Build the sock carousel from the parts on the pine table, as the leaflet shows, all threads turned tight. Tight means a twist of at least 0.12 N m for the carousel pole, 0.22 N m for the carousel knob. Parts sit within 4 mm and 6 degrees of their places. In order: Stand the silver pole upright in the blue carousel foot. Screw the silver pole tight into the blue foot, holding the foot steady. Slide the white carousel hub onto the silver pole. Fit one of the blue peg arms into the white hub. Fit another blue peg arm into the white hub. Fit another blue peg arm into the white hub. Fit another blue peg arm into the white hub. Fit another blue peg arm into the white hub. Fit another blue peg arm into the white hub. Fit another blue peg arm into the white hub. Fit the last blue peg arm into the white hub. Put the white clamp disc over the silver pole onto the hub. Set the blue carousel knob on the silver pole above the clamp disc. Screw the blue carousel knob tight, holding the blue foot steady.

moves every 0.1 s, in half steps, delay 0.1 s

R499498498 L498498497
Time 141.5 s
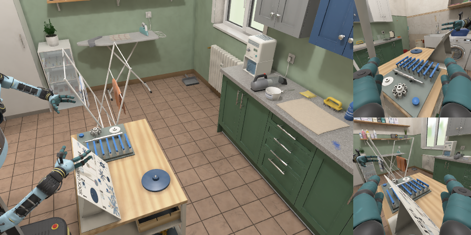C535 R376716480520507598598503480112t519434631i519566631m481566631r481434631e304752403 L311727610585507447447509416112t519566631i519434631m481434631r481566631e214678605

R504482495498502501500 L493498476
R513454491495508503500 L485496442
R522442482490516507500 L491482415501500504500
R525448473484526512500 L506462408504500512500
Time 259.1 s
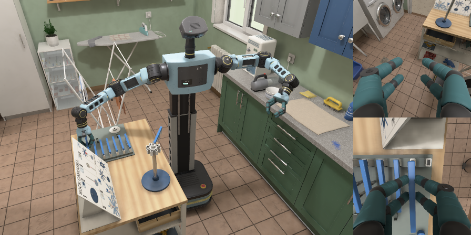C535 R361759546506598484408499462005t519489629i519510631m481511631r481489631e403700616 L638708554447565445428500570034t518525631i519475631m481475631r481525631e645668658

R590406495490476497500e514516537
R596406490490474497500
R600408488490474497500
R602412484492478499500
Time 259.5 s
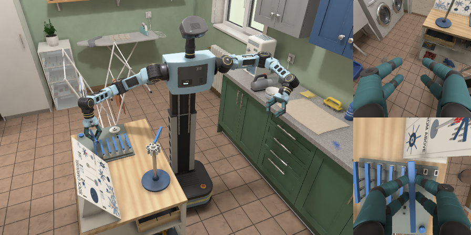C535 R376743545508597479413496450005t519489629i519510631m481511631r481489631e405701624 L638708555447565445428500570034t518525631i519475631m481475631r481525631e645668658

R607420481493480497500
R610426476496484498500
R614432470499486498500e485482479
R615440465502490499500e478472466
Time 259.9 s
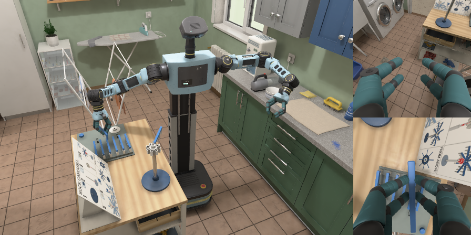C535 R394729541510597476419494441005t519489629i519510631m481511631r481489631e405702625 L638708555447565445428500570034t518525631i519475631m481475631r481525631e645668658

R619448460504494499500e475466454
R621454456504498499500e476464439
R622458455507500500500
R623462452507502500500
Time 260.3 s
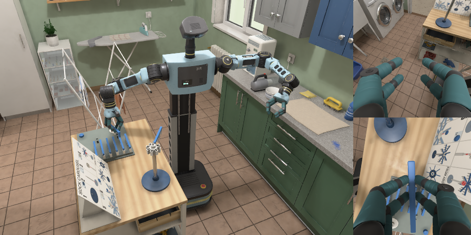C535 R414720534510597479421494439005t519489629i519510631m481511631r481489631e401697618 L638708555447565445428500570034t518525631i519475631m481475631r481525631e645668658

R623466452510502500500
R624468451510504500500
R622470450510504500500
R622472450510506500500
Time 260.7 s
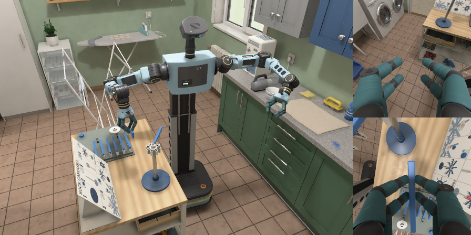C535 R435715526508598485420497440005t519489629i519510631m481511631r481489631e398687602 L638708554447565445428500570034t518525631i519475631m481475631r481525631e645668658

R616476449510504500500
R600492454507504500500
R575506461
R544512476
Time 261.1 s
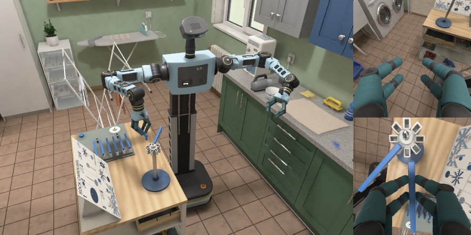C535 R454712517506599490419499442005t519489629i519510631m481511631r481489631e401667583 L638708554447565445428500570034t518525631i519475631m481475631r481525631e645668658

hold
hold
Rt500519491i500469479m500468479
hold
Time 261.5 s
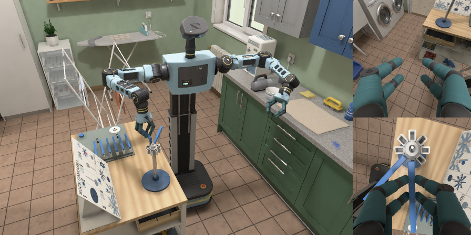C535 R458714515507599490418500442005t519489629i519510631m481511631r481489631e404662578 L638708555447564445428500570034t518525631i519475631m481475631r481525631e645668658

hold
R499502498499502498500
R500506497499504498500
R499510498
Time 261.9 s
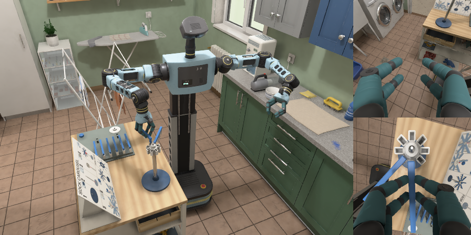C535 R458714515507599490418500443005t519489630i519510630m481511630r481489631e404662578 L638708555447564445428500570034t518525631i519475631m481475631r481525631e645668658

R498512501
R498514501
R500514503
R500514503
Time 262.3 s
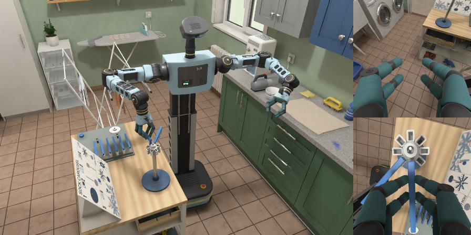C535 R458716514507599489417500444005t519489630i519510630m481511630r481489631e404662578 L638708555447564445428500570034t518525631i519475631m481475631r481525631e645668658

R500514503
R498514501
R498514501
R498512501
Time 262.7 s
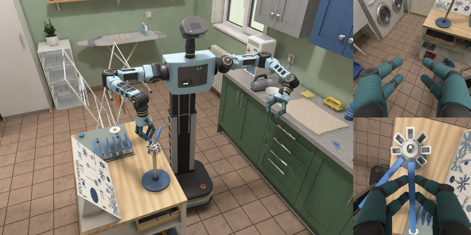C535 R458719514507599490417500444005t519488630i519510630m481511630r481489631e404663578 L638708555447564445428500570034t518525631i519475631m481475631r481525631e645668658

R500514503500500500500
R500514503
R500514503
hold
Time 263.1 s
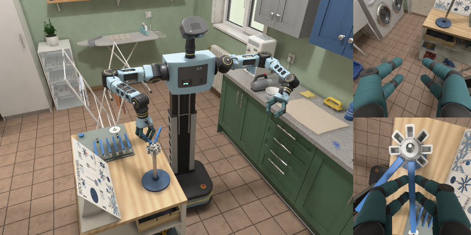C535 R458721514507599490417500444005t519488630i519510630m481511630r481489631e404663578 L638708555447564445428500570034t518525631i519475631m481475631r481525631e645668658

hold
hold
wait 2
R505498507500516500500
R514498512501530502500
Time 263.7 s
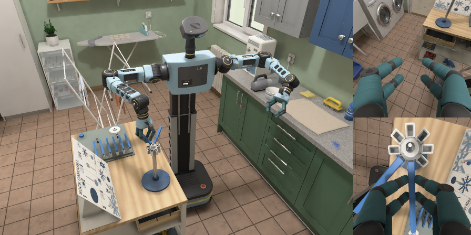C535 R458722514507599490417500444005t519488630i519510630m481511630r481489631e404663578 L638708555447564445428500570034t518525631i519475631m481475631r481525631e645668658

R520498515501542502500
R523498515500546500500
R524498513500546500500
R525500511500546500500
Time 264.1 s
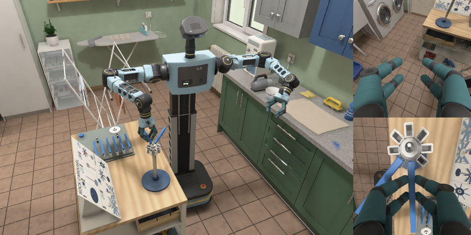C535 R461722516504599489408500462005t519488630i519510630m481511630r481489631e405662577 L638708555447565445428500570034t518525631i519475631m481475631r481525631e645668658

R526500509500546500500e513486481
R527500507500546500500
R528498505500544500500
R527498503500544500500
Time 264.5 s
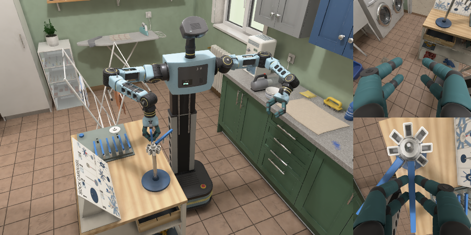C535 R465722517501599488401500488005t519488630i519510630m481511630r481489631e407659574 L638708555447565445428500570034t518525631i519475631m481475631r481525631e645668658

R527498500499546498500
R526500499499544498500t500514494i500476486m500475486r500526486
R517498500499530498500t500505498i500491496m500491496r500509496
R508498501500516500500t500499500i500501500m500501500r500499500
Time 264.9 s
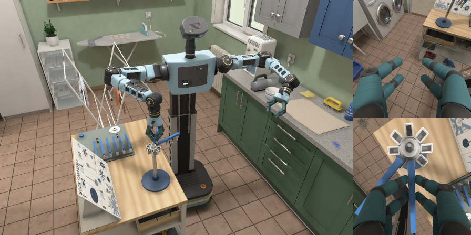C535 R470722517498599488401500515006t519488630i519510630m481511630r481489631e411655570 L638708555447565445428500570034t518525631i519475631m481475631r481525631e645668658

Rt500497500i500503500m500503500r500497500
R498494501t500497500i500503500m500503500r500497500
R497468502
R489442505
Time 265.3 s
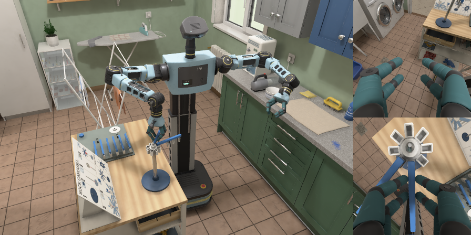C535 R472722517497599488403499522012t519485630i519513631m481514631r481486631e412654568 L638708555447564445428500570034t518525631i519475631m481475631r481525631e645668658

R458438517i500502500m500502500r500497500
R423454533t500499501i500503500m500502500
R390482546500498500500m500502500
R376502549500496497500t500499501
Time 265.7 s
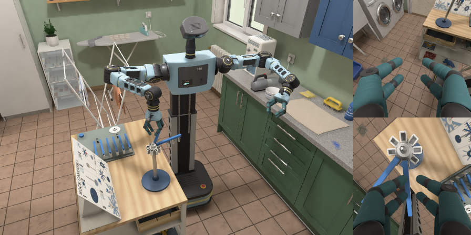C535 R466712519497599488403500522015t519484630i519515631m481516631r481483631e407656574 L638708554447564445428500570034t518525631i519475631m481475631r481525631e645668658

R370526546498486494500t500499500e454646611
R371542540495476489500e477650619
R373556536492468486500e496640628
R375562535488468484500e514620623
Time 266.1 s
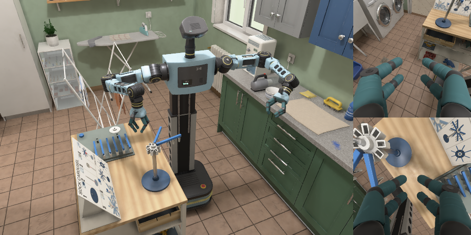C535 R445715526503599486401505515018t519483631i519517631m481517631r481482631e398680593 L638708555447564445428500570034t518525631i519475631m481475631r481525631e645668658

R375566535488468486500
R376568536489468488500
R376570536490470493500
R379570537492472496500
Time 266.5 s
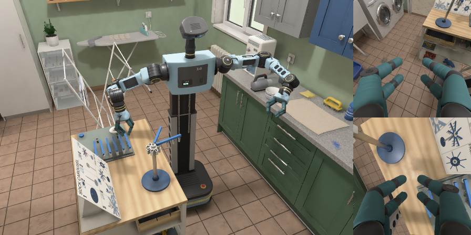C535 R425725532516597481401516496018t519483631i519517631m481517631r481482631e401698612 L638708555447564445428500570034t518525631i519475631m481475631r481525631e645668658

R380570539494476502500
R381572540496478508500e510504542
R385572542499482513500
R386572544500482517500
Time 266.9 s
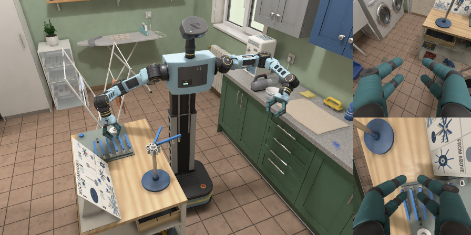C535 R405737537521596480404517480018t519483631i519517631m481517631r481482631e405703622 L638708555447564445428500570034t518525631i519475631m481475631r481525631e645669658

R386572544502484520500
R388574546502484520500
R391576543505484521500
R396580540505484521500
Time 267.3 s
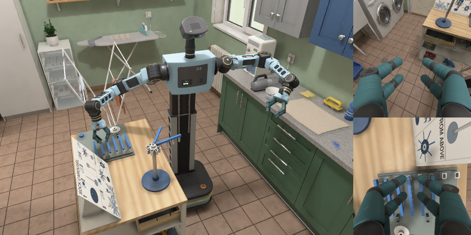C535 R386749544514597482405509470018t519483631i519517631m481517631r481482631e405702625 L638708555447564445428500570034t518525631i519475631m481475631r481525631e645668658

R418586526504488517500
R445588512e498504480
R473566504
R488534501501498504500
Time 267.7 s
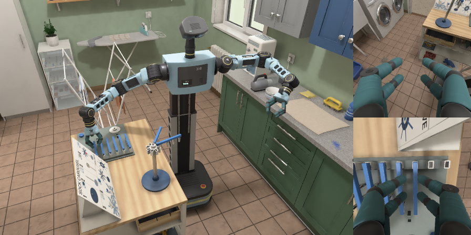C535 R371764549508599485407502463018t519483631i519517631m481517631r481482631e405702623 L638708555447564445428500570034t518525631i519475631m481475631r481525631e645668658

hold
hold
R500500503
R500504503
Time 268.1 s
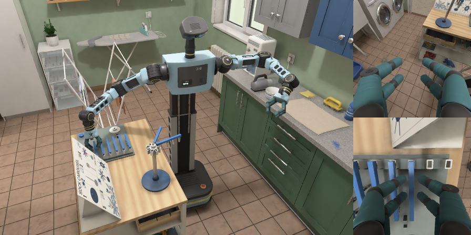C535 R369768549506599485407500463018t519483631i519517631m481517631r481482631e405703622 L638708555447565445428500570034t518525631i519475631m481475631r481525631e645668658

R501516504
R501530504
R502536503
R501534502498500501500t500504500i500496500m500496500r500506499
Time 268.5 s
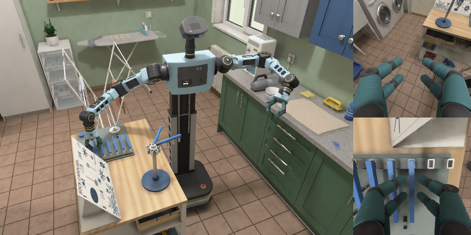C535 R369770549506599486407500463018t519483631i519517631m481517631r481482631e405703621 L638708555447565445428500570034t518525631i519475631m481475631r481525631e645668658

R501524502
Rt500504500i500496500m500496500r500505500
R500504503t500504500i500496500m500496500r500504500
Rt500504500i500496500m500496500r500499500
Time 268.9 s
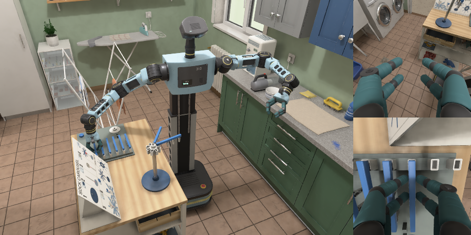C535 R370775549506599485407500463011t519486631i519514631m481514631r481487631e406705621 L638708555447565445428500570034t518525631i519475631m481475631r481525631e645668658

Rt500503499i500495498m500495498r500506498
Rt500511495i500482492m500482492r500519491
Rt500519490i500472483m500472483r500530483
Rt500521488i500469480m500468480r500532479
R498492501m500469480r500531480
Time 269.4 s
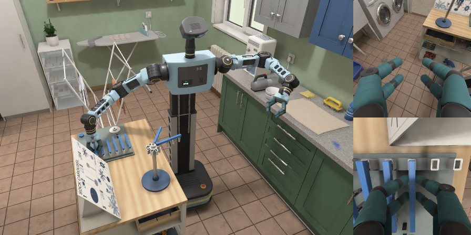C535 R370775549505599485407499463006t519489630i519511630m481511631r481489630e406705621 L638708555447565445428500570034t518525631i519475631m481475631r481525631e645668658

R498482501
R500470503t500519489
R501460502
R503440500
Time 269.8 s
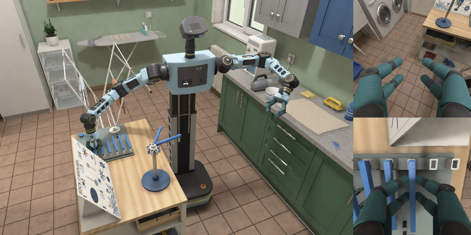C535 R370773549505599485407499463005t519489630i519511630m481511630r481489630e406704621 L638708555447565445428500570034t518525631i519475631m481475631r481525631e645668658

R509420499499500498500
R530404491497496500500
R553400485496488498500e505502514
R574400477494482499500
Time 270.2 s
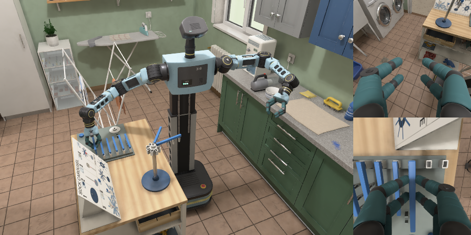C535 R371761549506599484407499462005t519489629i519511630m481511630r481489630e405702624 L638708555447565445428500570034t518525631i519475631m481475631r481525631e645668658

R587404475492478499500
R592404471492478499500
R597406470490476497500
R598408469490478497500
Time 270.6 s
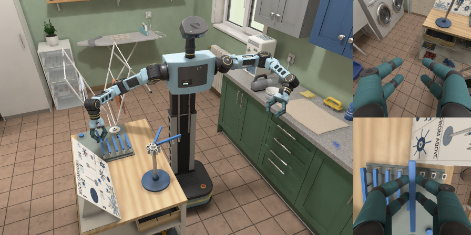C535 R385744544507598480412497452005t519489629i519511630m481511630r481489630e406703626 L638708555447565445428500570034t518525631i519475631m481475631r481525631e645668658

R600412468493480497500
R603418466494484499500e483480466
R608424462497486500500e474464457
R613434459500490500500
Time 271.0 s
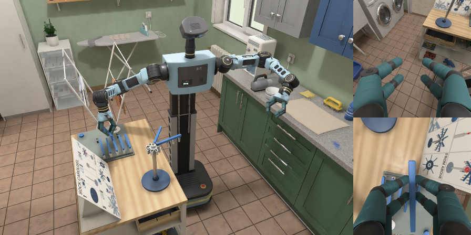C535 R402729538510597477418495443005t519489629i519511630m481511630r481489630e404701623 L638708555447565445428500570034t518525631i519475631m481475631r481525631e645668658

R617440458504494499500
R621450456507500500500
R622456455509504499500
R623462452510508500500
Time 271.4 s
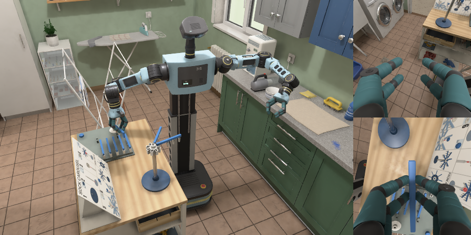C535 R421718531509597479421495439005t519489629i519511630m481511630r481489630e400694611 L638708555447565445428500570034t518525631i519475631m481475631r481525631e645668658

R624466451512508499500
R624470451513510501500
R620476451513510501500t500519491
R601492453
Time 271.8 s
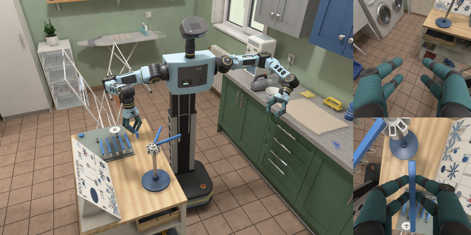C535 R442713523508599486418498443005t519489629i519511630m481511630r481490630e398679593 L638708554447565445428500570034t518525631i519475631m481475631r481525631e645668658

R577506460503504498500
R543512474
hold
hold
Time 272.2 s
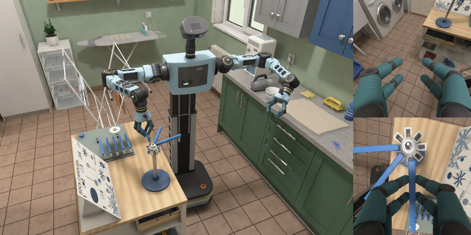C535 R457713515506599490416500445005t519489630i519511630m481511630r481489630e403663579 L638708554447565445428500570034t518525631i519475631m481475631r481525631e645668658

hold
hold
R500500500
R502504499500496500500
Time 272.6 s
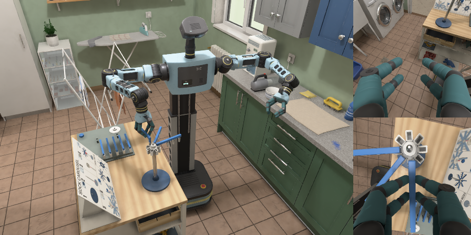C535 R457713515507599489416500446005t519489630i519511630m481511630r481489630e404663579 L638708555447565445428500570034t518525631i519475631m481475631r481525631e645668658

R503506498501494502500
R503510498501492502500
R502512499
R501512502
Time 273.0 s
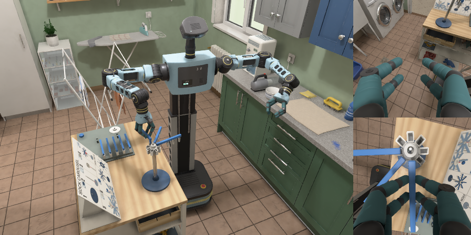C535 R458714514507599490418500443005t519489630i519511630m481511630r481489630e404662578 L638708555447564445428500570034t518525631i519475631m481475631r481525631e645668658

R500512503
R498512504
R498514504
R498514501
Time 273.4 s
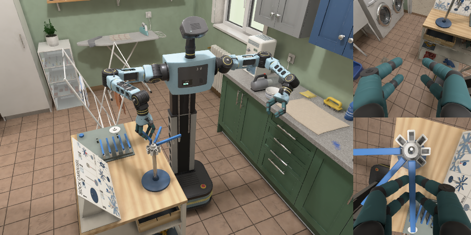C535 R458716514507599490418500442005t519489630i519511630m481511630r481489630e404662578 L638708555447564445428500570034t518525631i519475631m481475631r481525631e645668658

R500516500
R499518498
R499500498500500500500
R500498497
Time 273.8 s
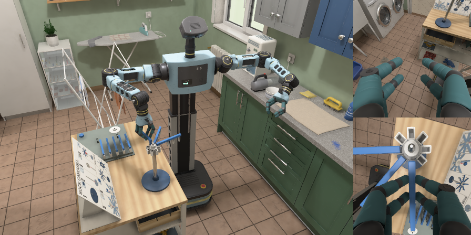C535 R458718515507599489418500442005t519489630i519511630m481511630r481489630e404662578 L638707555447564445428500570034t518525631i519475631m481475631r481525631e645668658

R500492497
hold
R501496502500500500500
hold
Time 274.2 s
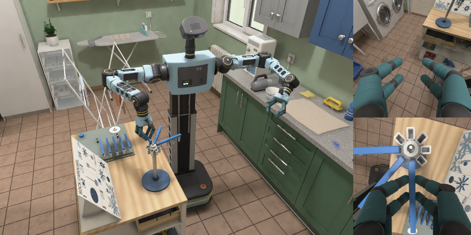C535 R458718514507599490418500442005t519489630i519511630m481511630r481490630e404662578 L638708554447565445428500570034t518525631i519475631m481475631r481525631e645668658

hold
R500500500
R500504500
R500508500
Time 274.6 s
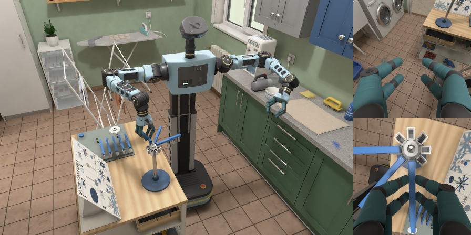C535 R458718514507599490418500442005t519489630i519511630m481511630r481490630e404662578 L638708555447564445428500570034t518525631i519475631m481475631r481525631e645668658

R501512502
R501512502
R500512500
R500512500
